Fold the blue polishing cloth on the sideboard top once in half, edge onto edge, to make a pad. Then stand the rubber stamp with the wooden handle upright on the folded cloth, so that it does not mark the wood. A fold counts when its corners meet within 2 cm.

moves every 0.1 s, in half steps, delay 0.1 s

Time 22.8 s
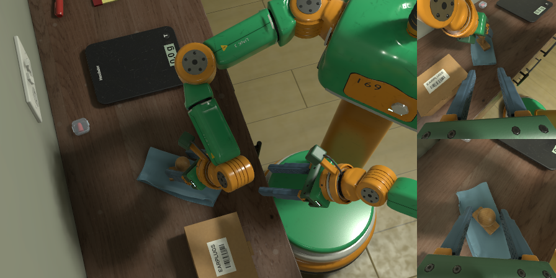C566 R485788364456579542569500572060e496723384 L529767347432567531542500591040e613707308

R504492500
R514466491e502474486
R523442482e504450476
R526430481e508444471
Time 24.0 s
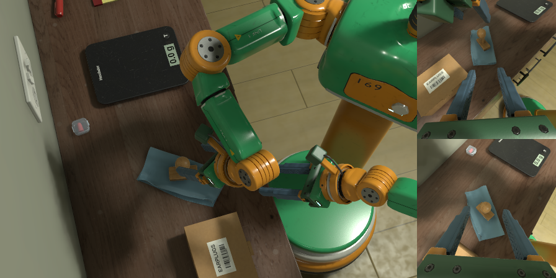C566 R493765356456579542569500572060e500704376 L530767347432567531542500591040e613707308

hold
hold
hold
hold
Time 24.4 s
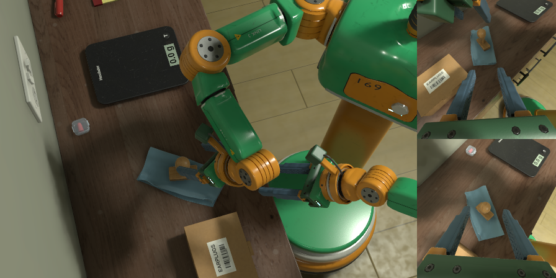C566 R493765357456579542569500572060e500704376 L530767347432567531542500591040e613707308

hold
hold
R503500501
hold
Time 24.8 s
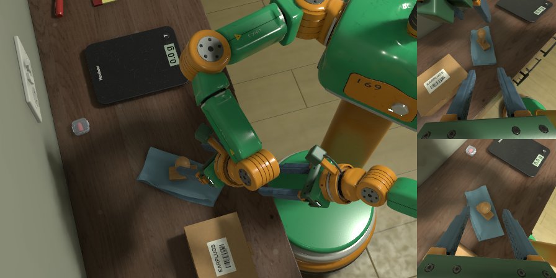C566 R493765357456579542569500572060e500704376 L530767347432567531542500591040e613707308

hold
hold
hold
hold
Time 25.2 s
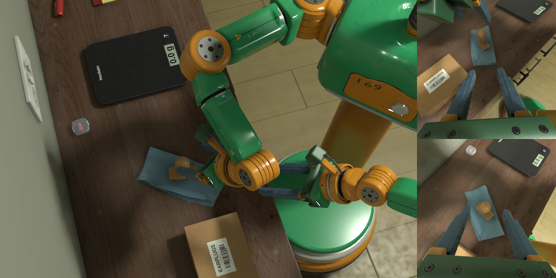C566 R493765357456579542569500572060e500704376 L530767347432567531542500591040e613707308

done
